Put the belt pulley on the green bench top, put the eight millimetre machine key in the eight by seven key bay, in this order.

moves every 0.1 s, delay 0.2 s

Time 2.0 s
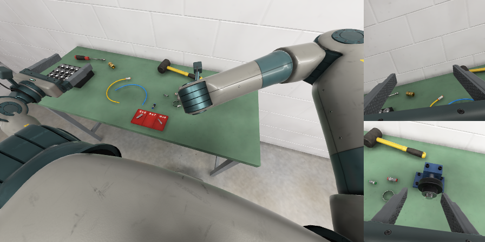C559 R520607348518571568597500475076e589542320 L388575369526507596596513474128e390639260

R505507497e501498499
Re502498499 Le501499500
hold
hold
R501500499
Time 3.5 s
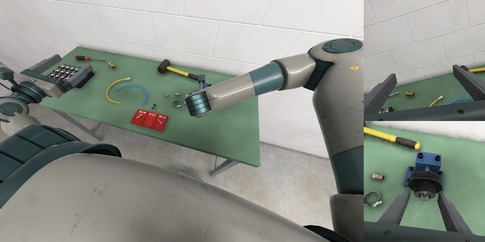C559 R526623357520572566596500471062e592546319 L388575369526507596596513474128e391640259

R501501500
L501499499
hold
R501499499500500500460
R501499499500500500460
R501499499500500500460
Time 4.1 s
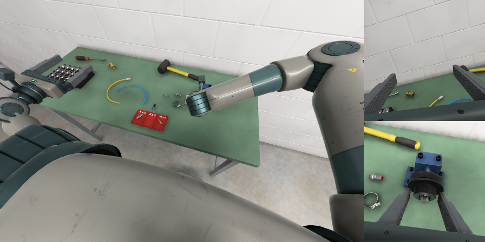C559 R526625358520572566596500472062e593547319 L388576369526507596596513474128e391640259

R500499499500500500490
R500499498500500500490
R500499496500500500490
R499499492
R497499486
R495499480
R494499476e491501504
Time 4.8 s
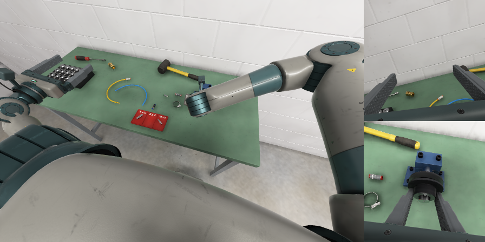C559 R526625357520572566596500472048e592548319 L388576369526507596596513474128e391640259

R493499475e489500504
R493499475e485494505
R494499476e483487505 Le502498499
R495499480e484488504
R497499485e489494502
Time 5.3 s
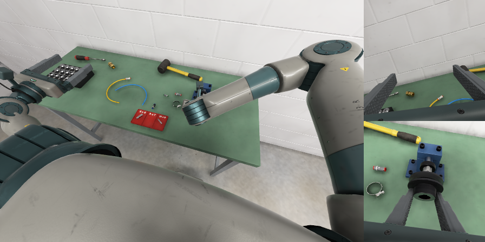C559 R524625348520572566596500471048e588547320 L388575369526507596596513474128e391640259

Re495498501 Le499501502
R500496497
R500496498
hold
hold
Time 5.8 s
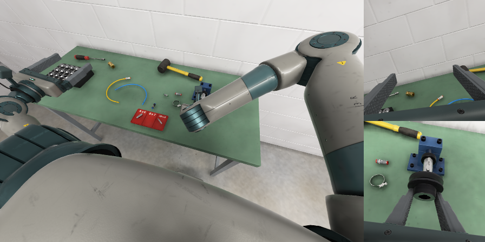C559 R522624343520573565596499472048e585544321 L388575369526507596596513474128e390639259

hold
hold
R500496498
R501495497
hold
hold
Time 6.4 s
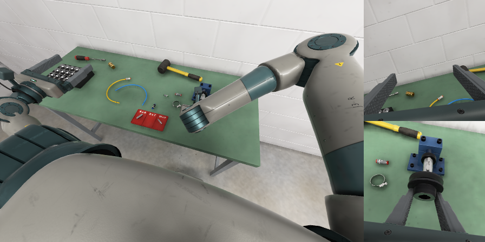C559 R522625343520573565596500472048e584545321 L388576369526507596596513474128e391640259

hold
R504496496501499499500
R507495492500496497500
R511494490497490491500
R512495489494484485500
R513493490491478479500e498465498
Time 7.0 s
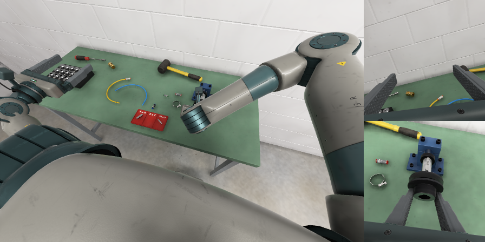C559 R523624342519573566596499473048e585544321 L388576369526507596596513474128e391640259

R513492491489474476500e493461496
R513492492488472474500e491458495
R513494492488471473500e490462495
R513494493488471473500e488463495
R513493493488471473500e486464495
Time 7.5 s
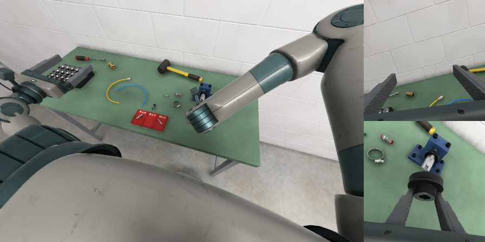C559 R528623338521576561595468507048e585530320 L388576369526507596596513474128e391640259

R513494494488471474500e485466494
R513494495488471474500e481468493
R513495496488471473500e480470494
R512495498488471473500e477473494
R511496499488471473500
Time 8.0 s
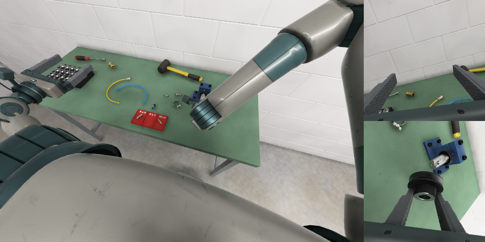C559 R534621336526578556562442553048e579515317 L388576369526507596596513474128e391640259

R510498499488471474500e487492498
R508500500488471474500e495505502
R507502500488471474500e499515505
R505504501488471474500e496519506
R503505501488471473500e496521508
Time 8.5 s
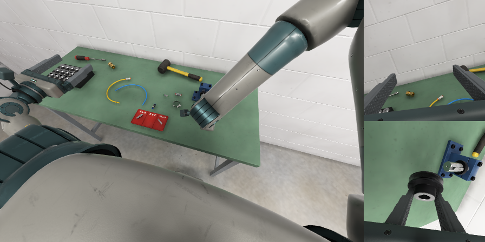C559 R538621336533577554506441580048e572508316 L388576369526507596596513474128e391640259

R501505501488471473500e500527509
R500505501488471473500e496524508
R499506502488471474500e492521506
R499507502488472474500e490518506
R498511501489475477500e493524506
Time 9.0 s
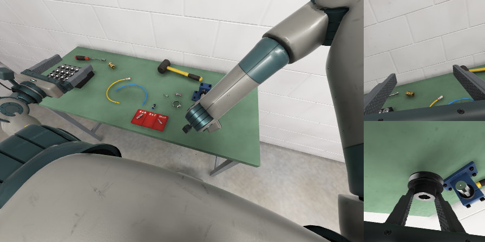C559 R539624337539573556450466580048e572518319 L388576369526507596596513474128e391640259

R498514500491479481500e494525506
R499516499495487488500
R500515499
R500512498e499518503
R500508498e504518502
